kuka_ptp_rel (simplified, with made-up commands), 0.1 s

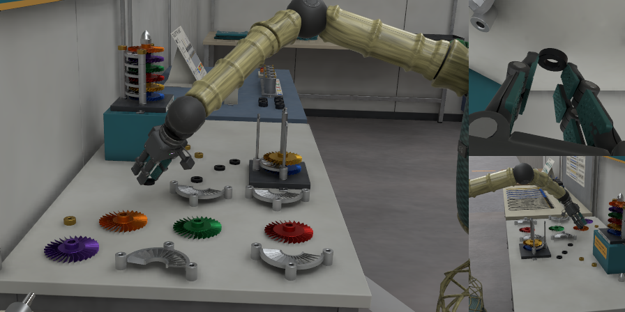R joints 109 11 53 80 -105 -73 112, 951 -52 82, 50 -42 -76, 64 77 0, 31. Torso joints 564. Base. Camera 637 1351 579, 6 -95 -30, -100 -8 3

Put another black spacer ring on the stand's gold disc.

PTP_REL {A1 1.68, A2 2.20, A3 -0.16, A4 4.13, A5 -0.79, A6 -0.04, A7 0.93}
GRIP(0.1)
